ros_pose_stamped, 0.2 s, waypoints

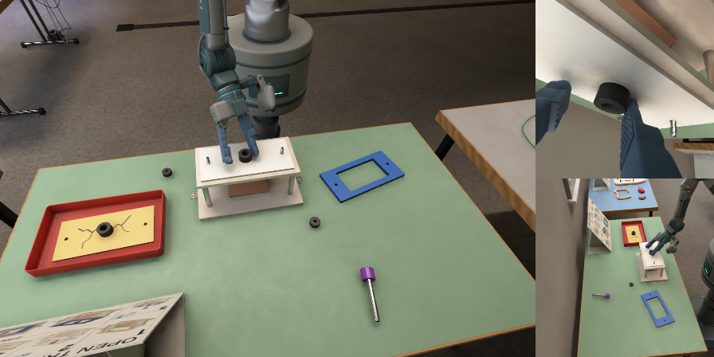R 527 -72 150, 61 32 -72, -47 88 -1, 62. Base. Camera 1069 -74 695, -64 5 -77, 7 100 1
pose: {position: {x: 0.5270, y: -0.0721, z: 0.1505}, orientation: {x: -0.226, y: 0.901, z: 0.084, w: 0.362}}
gripper: {position: 0.0617}
base: {forward: 0.0000, left: 0.0000, turn_left: 0.000}

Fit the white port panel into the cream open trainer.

pose: {position: {x: 0.5267, y: -0.0723, z: 0.1522}, orientation: {x: -0.226, y: 0.901, z: 0.083, w: 0.362}}
